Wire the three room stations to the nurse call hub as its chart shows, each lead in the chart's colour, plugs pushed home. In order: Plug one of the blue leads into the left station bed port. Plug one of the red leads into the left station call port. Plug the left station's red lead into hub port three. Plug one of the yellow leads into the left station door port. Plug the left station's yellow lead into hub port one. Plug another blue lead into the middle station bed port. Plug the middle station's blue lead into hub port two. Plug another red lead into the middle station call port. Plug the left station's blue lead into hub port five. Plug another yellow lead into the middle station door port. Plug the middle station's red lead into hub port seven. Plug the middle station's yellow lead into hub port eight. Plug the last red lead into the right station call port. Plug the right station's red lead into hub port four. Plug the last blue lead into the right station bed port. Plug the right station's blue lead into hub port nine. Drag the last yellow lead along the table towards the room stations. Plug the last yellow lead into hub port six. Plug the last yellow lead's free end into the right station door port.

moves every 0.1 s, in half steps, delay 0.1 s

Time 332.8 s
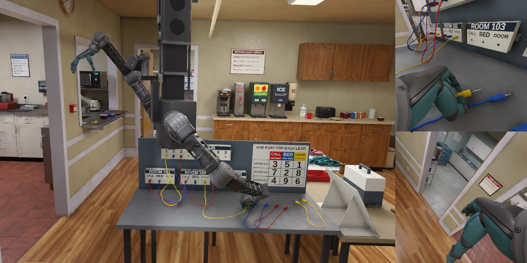C511 R337500689499600500407499464096t515488623i521606624m504606625r487607622e390509763 L587697670523587543589500454001t519466606i519442608m507456563r490458556e536618583

L474414510500492500500
L460408529500486500500
L451406540502484501500
L450406542502484501500
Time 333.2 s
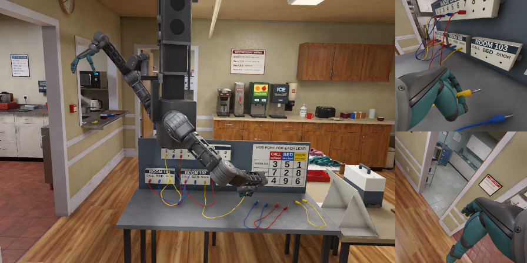C511 R337500689499600500407499464096t515488623i521606624m504606625r487607622e390509763 L581681673521587545591499459001t519466606i519442608m507456563r490458556e537614577

L449408541502484501500
L447408542500484500500
L444412542500484500500e513488506
L442414545500484500500
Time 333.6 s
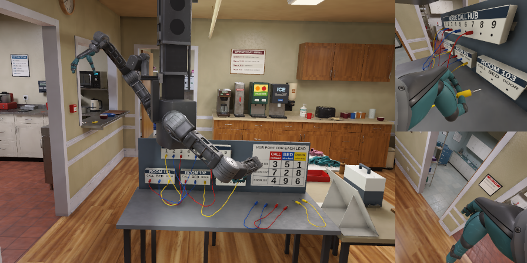C511 R337500689499600500407499464096t515488623i521606624m504606625r487607622e390509763 L570662682516587547595499470001t519466606i519442608m507456563r490458556e539609575

L438420550502480501500
L436424553502478501500
L430432557502476501500
L426436558500476500500
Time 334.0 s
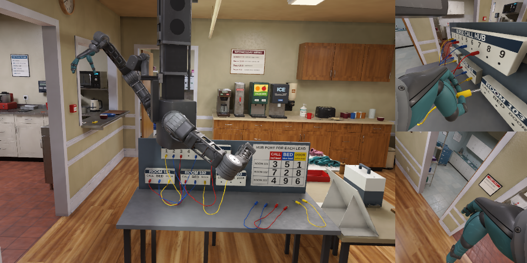C511 R337500689499600500407499464096t515488623i521606624m504606625r487607622e390509763 L557646692509587549599500483001t519466606i519442608m507456563r490458556e543607579

L429444561500478500500
L436454562499480502500
L459480559500488503500
L481504552502494501500
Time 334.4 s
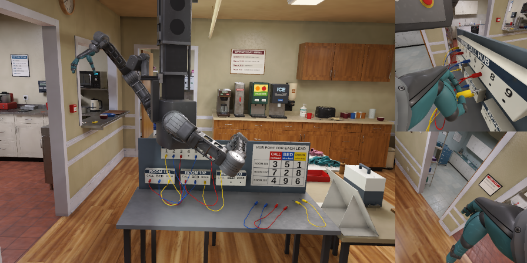C511 R337500689499600500407499464096t515488623i521606624m504606625r487607622e390509763 L542636706501587549600500499001t519466606i519442608m507456563r490458556e549607593

L497512532
L500506513
hold
hold
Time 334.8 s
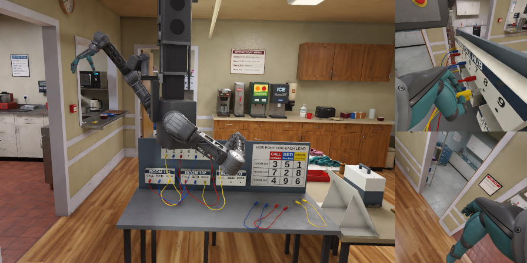C511 R337500689499600500407499464096t515488623i521606624m504606625r487607622e390509763 L542637710500587550600500499001t519466606i519442608m507456563r490458556e549608597

hold
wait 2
L500504503
L501510506
L499512507500498500500
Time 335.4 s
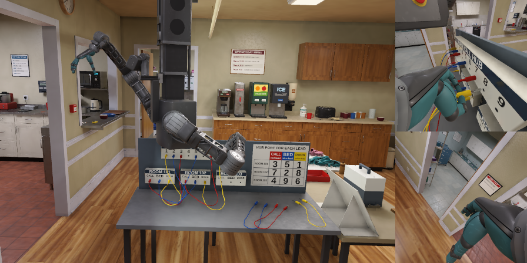C511 R337500689499600500407499464096t515488623i521606624m504606625r487607622e390509762 L542638711500587550600500499001t519466606i519442608m507456563r490458556e549608597

L499510507
L501506508500498500500
L502502510
L500500510
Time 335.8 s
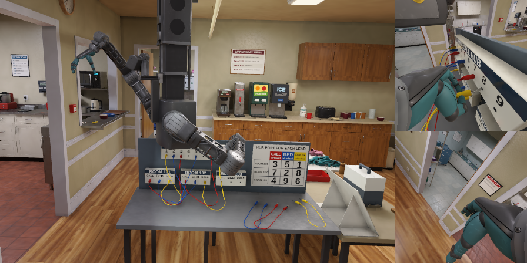C511 R337500689499600500407499464096t515488623i521606624m504606625r487607622e390509762 L542640712500587550600500501001t519466606i519442608m507456563r490458556e549609599

L501500508
L499498507
L501496506
L500496503
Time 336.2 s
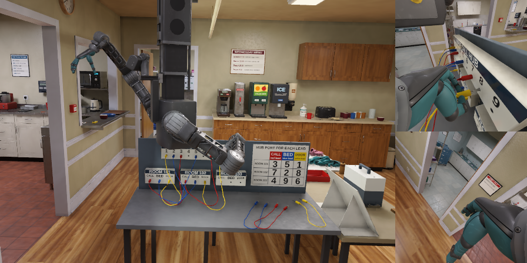C511 R337500689499600500407499464096t515488623i521606624m504606625r487607622e390509762 L542639714500587550600500500001t519466606i519442608m507456563r490458556e549609601

hold
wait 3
L500498503
L499498507
L498498512
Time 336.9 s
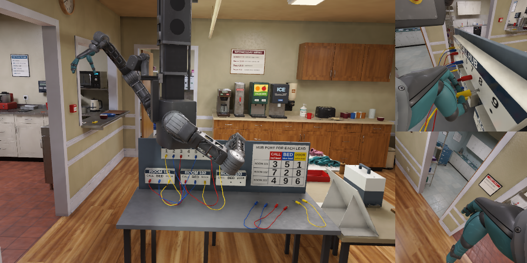C511 R337500689499600500407499464096t515488623i521606624m504606625r487607622e390509763 L542639714500587550600500500001t519466606i519442608m507456563r490458556e549608601

L500500513
L500498516
L502498520
L501498521
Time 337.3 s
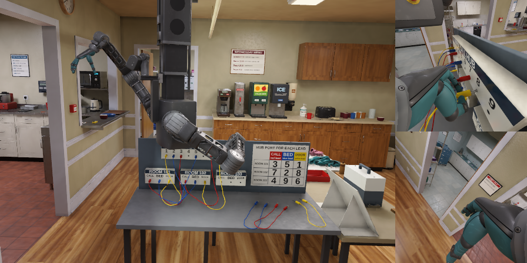C511 R337500689499600500407499464096t515488623i521606624m504606625r487607622e390509762 L542639716500587549600500500001t518466606i518442608m507456563r490458556e550608603

L502498520
L502498523i505521484m500499500r500499499
L502498525
L501498527
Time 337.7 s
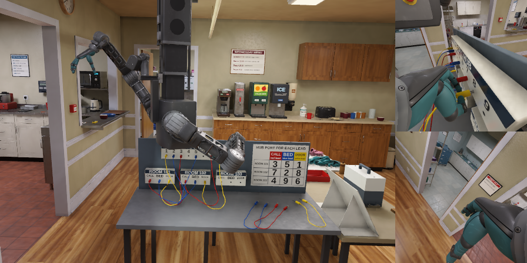C511 R337500689499600500407499464096t515488623i521606624m504606625r487607622e390509762 L542639718499587549600500501001t517465606i518441608m507456563r490457556e550608606

L501498527
L502498525
L502498525
hold
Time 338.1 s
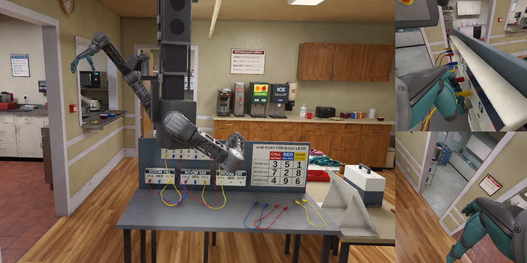C511 R337500689499600500407499464096t515488623i521606624m504606625r487607622e390509762 L542639721499587549600500501001t516465606i518441608m507455563r490457555e550608609

hold
hold
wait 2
L501500508t503489494i503512493
L500502500t501500500i500501500
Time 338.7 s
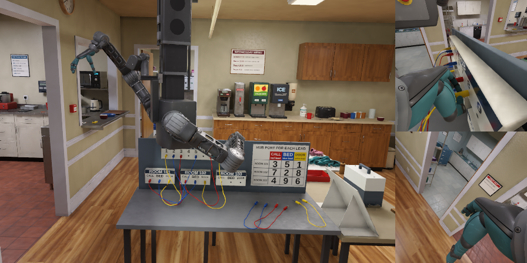C511 R337500689499600500407499464096t515488623i521606624m504606625r487607622e390509762 L542639721499587549600500501001t515465605i518441609m507455563r490457555e550608610

L501502498t499502500i499498500
L501502498t499505502i498496500
Lt500507501i499493499m500501503r500501502
Lt501506501i499494499m500501506r500501505
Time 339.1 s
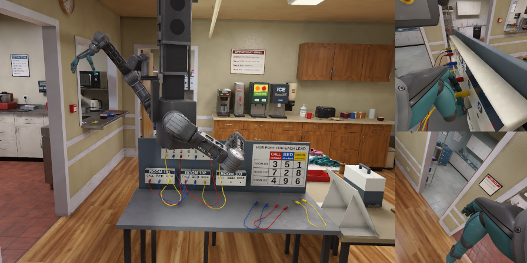C511 R337500689499600500407499464096t515488623i521606624m504606625r487607622e390509763 L542639721500587550600500501008t515470607i518437609m507456563r490457556e550608608

Lt502502500i499497499r500501505
Lm500500506r500501505
Li500501500m500500506r500501505
L500496497r500501504
